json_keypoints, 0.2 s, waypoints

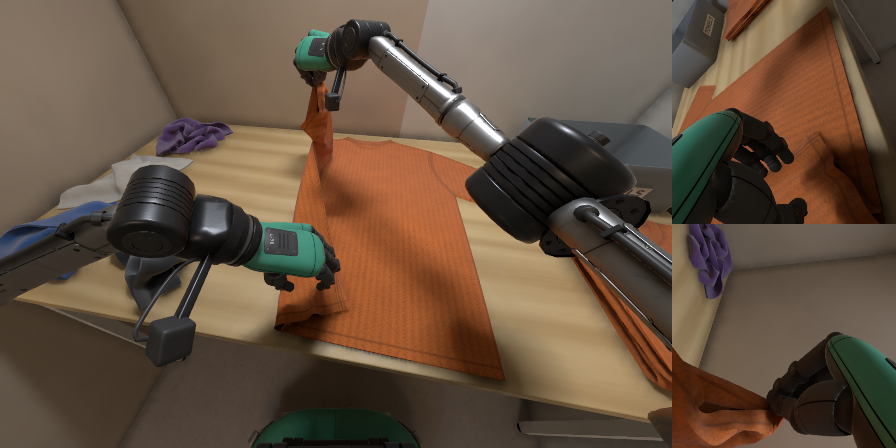R 822 50 226, 77 0 -64, 25 92 30, 0, tips 15 48 123, 22 52 126, 2 50 127, -12 47 122, -28 49 109. L 357 49 71, 15 1 -99, -15 99 -1, 34, tips 15 -22 124, 21 -71 125, 4 -71 125, -12 -72 122, -28 -74 109. Base. Head 0 34. Camera 188 0 400, 67 0 -74, 0 -100 0
{"right": {"points": [729.6, 50.7, 302.7, 819.5, 41.3, 223.2, 824.6, 59.7, 229.2], "thumb": [15.4, 47.5, 123.5], "index": [22.2, 52.2, 126.0], "middle": [2.4, 49.6, 126.6], "ring": [-12.4, 47.2, 121.8], "little": [-27.8, 49.5, 109.4]}, "left": {"points": [338.5, 47.8, 189.6, 353.1, 75.6, 70.6, 361.0, 22.0, 71.4], "thumb": [15.1, -22.1, 123.9], "index": [21.3, -71.2, 125.1], "middle": [4.3, -71.3, 124.9], "ring": [-12.3, -72.0, 121.8], "little": [-27.6, -74.1, 109.1]}, "base": [0.0, 0.0, 0.000], "head": [-0.002, 0.602]}

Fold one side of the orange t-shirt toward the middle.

{"right": {"points": [729.7, 51.0, 302.4, 819.7, 41.6, 222.9, 824.7, 60.0, 229.0], "thumb": [21.3, 86.3, 97.9], "index": [19.0, 26.3, 112.4], "middle": [5.4, 34.2, 117.3], "ring": [-12.4, 48.0, 121.8], "little": [-27.7, 50.2, 109.4]}, "left": {"points": [329.7, 39.6, 167.2, 344.6, 66.9, 48.1, 351.5, 13.1, 49.1], "thumb": [15.2, -21.8, 123.9], "index": [21.5, -70.8, 125.2], "middle": [4.3, -71.1, 124.8], "ring": [-12.3, -71.9, 121.8], "little": [-27.6, -73.9, 109.1]}, "base": [0.0, 0.1, 0.001]}
